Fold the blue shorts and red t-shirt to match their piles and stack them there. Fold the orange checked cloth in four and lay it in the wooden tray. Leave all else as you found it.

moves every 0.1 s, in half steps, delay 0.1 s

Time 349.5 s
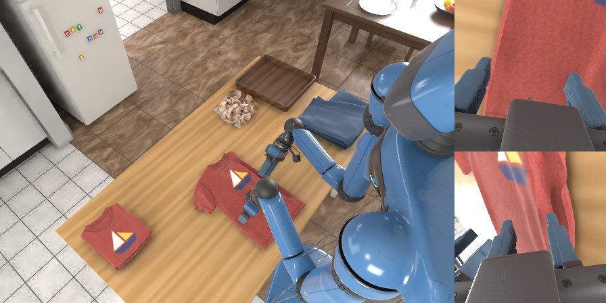C553 R532792432451572451551570551040e606760396 L516789389481597516563500578093e559759312

R512498512502504500500 L508500513500504500500 B500501510
R513498510500504500500 L507498511500504500500 B500501509
R511500508 L505498511500504500500 B500501508
R509502507500502498500 L505500509 B500501507
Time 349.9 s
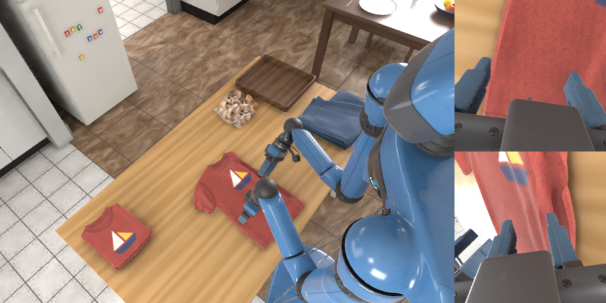C553 R531792432451572451551570551040e604760395 L516789389481597515563500578093e559759312

R507500507 L505500509500502500500 B500500506
R505500505500502500500 L503500507 B500500505
R503500505 L503500505500502500500 B500500504
R504500503500502500500
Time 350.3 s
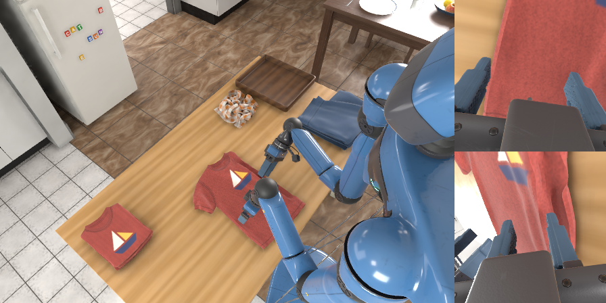C553 R531792432451572451551569551040e603760394 L516790389481597515562500578093e559758312

hold
L500498500
hold
hold
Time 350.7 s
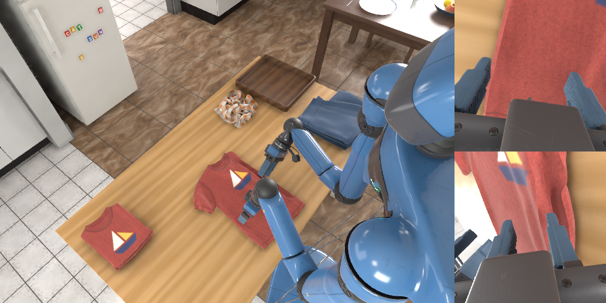C553 R531792432451572451551569551040e603760394 L516789389481597515563500578093e559758312

R498498502500500500507
R487496506507502497500 L503500496
R472494512513504494518 L507500495500502498500
R455490520520506491500 L511502492498504498500
